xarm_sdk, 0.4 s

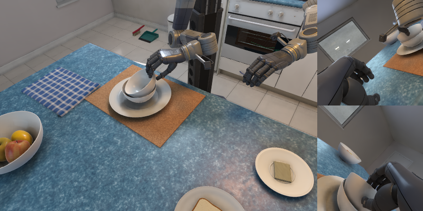R 343 -481 1028, -13 -64 -75, 2 -76 65, 24, tips 15 28 125, 21 66 125, 4 67 125, -12 67 121, -27 69 109. L 526 -178 1030, 5 -58 -82, -7 81 -58, 34, tips 15 -22 125, 21 -71 125, 4 -71 125, -13 -72 122, -28 -73 109. Camera 960 -647 1517, -67 18 -72, 34 94 -8
right.set_servo_cartesian([342.8, -481.4, 1027.9, 139.3, 6.1, -4.0])
right.set_gripper_position(209)
right.move_thumb(15.1, 27.8, 124.5)
right.move_index(20.6, 66.3, 125.1)
right.move_middle(3.7, 66.6, 125.0)
right.move_ring(-12.3, 67.3, 121.4)
right.move_little(-27.1, 69.1, 109.2)
left.set_servo_cartesian([526.1, -178.4, 1029.7, -144.6, 0.0, -175.0])
left.set_gripper_position(299)
left.move_thumb(14.8, -22.4, 124.8)
left.move_index(20.9, -71.0, 125.5)
left.move_middle(4.1, -71.4, 124.8)
left.move_ring(-12.6, -71.7, 121.6)
left.move_little(-28.0, -73.3, 109.4)

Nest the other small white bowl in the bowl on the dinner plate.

right.set_servo_cartesian([349.9, -440.7, 1079.4, 139.3, 6.1, -3.9])
right.set_gripper_position(384)
right.move_thumb(15.1, 17.7, 123.8)
right.move_index(20.6, 75.3, 125.1)
right.move_middle(3.7, 75.7, 125.0)
right.move_ring(-12.3, 76.4, 121.4)
right.move_little(-27.1, 77.8, 109.2)
left.set_servo_cartesian([526.2, -178.5, 1029.6, -144.6, 0.0, -175.0])
left.set_gripper_position(301)
left.move_thumb(14.8, -22.5, 124.8)
left.move_index(20.8, -70.8, 125.6)
left.move_ring(-12.6, -71.3, 121.7)
left.move_little(-27.9, -73.5, 109.4)
